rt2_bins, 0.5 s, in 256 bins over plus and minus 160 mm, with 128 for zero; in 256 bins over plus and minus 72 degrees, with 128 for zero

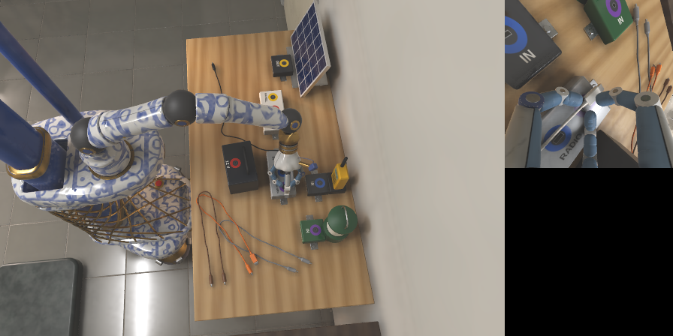R 647 -162 843, -6 -56 -82, -92 -29 27, 23, tips 0 -19 132, 17 10 133, -16 12 132. Base. Camera 519 -564 2034, 2 38 -93, 100 -10 -2

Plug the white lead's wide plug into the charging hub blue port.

0 128 128 128 128 128 128 244 128 132 128 124 126 128 133 126 127 128 128 128
